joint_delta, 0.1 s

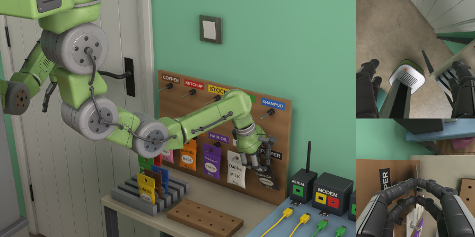R joints 20 7 37 53 157 84 -41, 623 -396 168, 40 -14 -90, -91 4 -41, 0, tips 18 -7 146, 18 8 146, -18 7 146, -18 -8 146. L joints 10 2 44 72 105 165 -137, 516 274 266, 0 0 -100, 63 -78 0, 126, tips 18 74 147, 18 -74 147, -18 -74 147, -18 74 147. Torso joints 796. Base. Camera -792 -1027 1011, 76 50 -41, 54 -84 -3

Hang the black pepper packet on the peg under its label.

R499511484499521462515500t500509496i500488495m500488494r500512495 B500500500
